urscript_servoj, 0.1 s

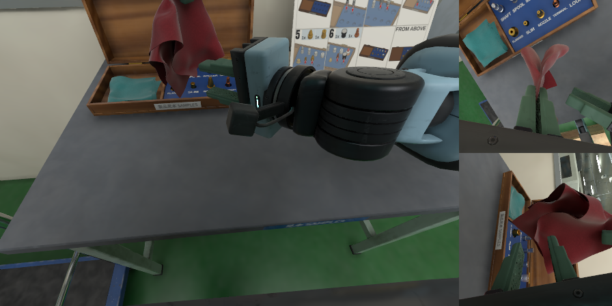R joints 131 41 -89 135 -155 52 -13, 506 3 180, 69 68 -25, 17 18 97, 33. L joints 158 2 -90 59 -77 111 15, 569 34 279, 17 19 -97, -64 -73 -26, 3. Torso joints 262. Base. Head -4 53. Camera 231 -5 354, 60 -4 -80, -7 -100 0
servoj([2.2937, 0.7109, -1.5483, 2.3648, -2.7041, 0.9071, -0.2191]) # right
rq_move(179) # right
servoj([2.7589, 0.0371, -1.5719, 1.0278, -1.3480, 1.9436, 0.2594]) # left
rq_move(249) # left
set_torso([0.262])
set_base([0.000, 0.000, 0.0000])
set_head([-0.0691, 0.9264])

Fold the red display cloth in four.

servoj([2.2723, 0.6775, -1.5521, 2.3167, -2.7239, 0.8933, -0.2265]) # right
rq_move(186) # right
rq_move(255) # left
set_base([0.000, 0.000, 0.0001])
